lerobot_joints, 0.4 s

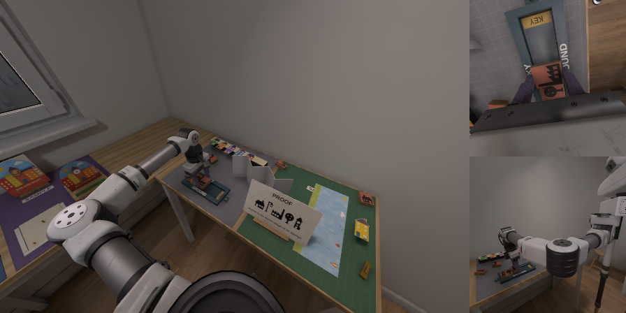R joints -60 87 88 97 84 93 93, 739 82 46, -9 -11 -99, -76 65 0, 55. Torso joints 594. Base. Camera 254 -9 592, 75 -9 -65, -11 -99 0
{"j1.pos": -60.0, "j2.pos": 87.2, "j3.pos": 88.2, "j4.pos": 96.9, "j5.pos": 84.5, "j6.pos": 92.6, "j7.pos": 93.4, "grip.pos": 50, "t1.pos": 593.7, "forward.pos": 0.0, "left.pos": 0.0, "turn_left.pos": 0.0}

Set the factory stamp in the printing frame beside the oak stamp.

{"j1.pos": -60.0, "j2.pos": 86.2, "j3.pos": 89.4, "j4.pos": 96.3, "j5.pos": 85.7, "j6.pos": 91.5, "j7.pos": 94.1, "grip.pos": 41, "t1.pos": 593.8, "forward.pos": 0.0, "left.pos": 0.0, "turn_left.pos": 0.0}
